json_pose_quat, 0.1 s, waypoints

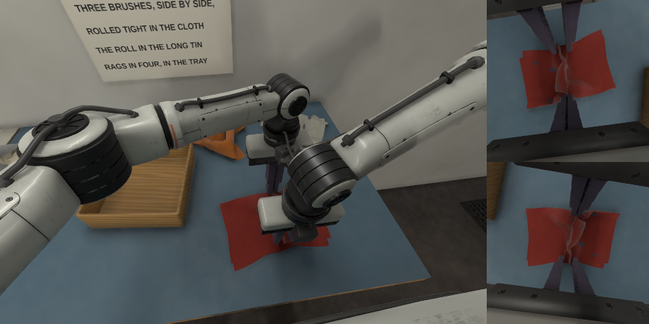R 310 -132 55, 11 0 -99, -4 -100 0, 22. L 435 -139 54, -5 0 -100, 3 100 0, 2. Base. Head -10 50. Camera 146 -13 521, 63 -11 -77, -18 -98 0
{"right": {"position": [0.310, -0.132, 0.055], "rotation": [0.001, 0.998, -0.018, 0.053], "gripper": 0.022}, "left": {"position": [0.435, -0.139, 0.054], "rotation": [0.026, -0.017, -1.000, -0.001], "gripper": 0.002}, "base": [0.000, 0.000, 0.000], "head": [-0.177, 0.871]}

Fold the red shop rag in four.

{"right": {"position": [0.307, -0.138, 0.079], "rotation": [0.002, 0.998, -0.017, 0.053]}, "left": {"gripper": 0.003}, "head": [-0.179, 0.871]}
